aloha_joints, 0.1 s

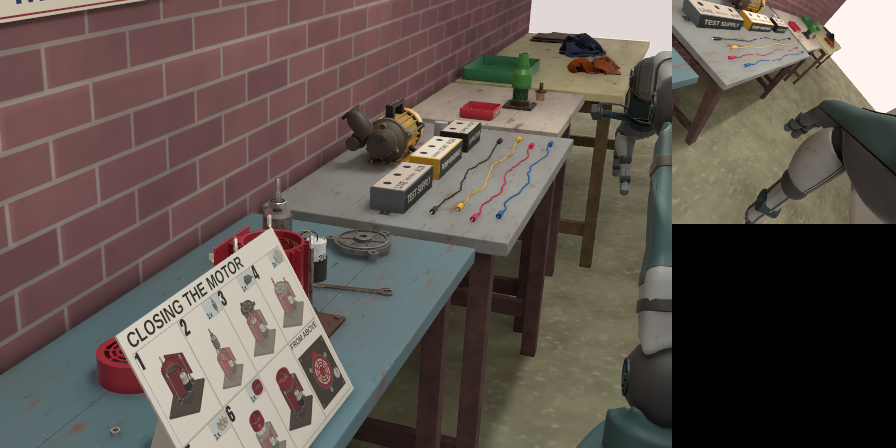R joints 68 21 79 43 0, 306 -573 248, 0 0 -100, 37 -93 0, 96, tips 15 -12 123, 21 106 124, 4 106 125. Torso joints 473. Base. Camera -123 1031 720, 52 -78 -34, -83 -56 2
[1.191, 0.359, 1.387, 0.751, 0.008, 1.00, 0.015, -0.012, 0.123, 0.021, 0.106, 0.124, 0.004, 0.106, 0.125, 0.473, 0.000, 0.000, 0.000]

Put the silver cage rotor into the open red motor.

[1.190, 0.360, 1.395, 0.741, 0.008, 1.00, 0.015, -0.012, 0.123, 0.021, 0.106, 0.124, 0.004, 0.106, 0.125, 0.499, 0.000, 0.000, 0.000]
